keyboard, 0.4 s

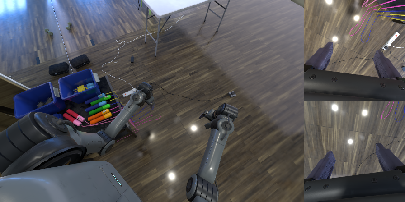R 364 730 174, 0 100 0, -73 0 68, 94. L -36 783 333, 0 100 0, -73 0 68, 94. Base. Head 43 66. Camera 900, 0 91 41, 100 0 0

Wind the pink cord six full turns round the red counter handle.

L> a50 f5 s6 i7 e9 l1 x40
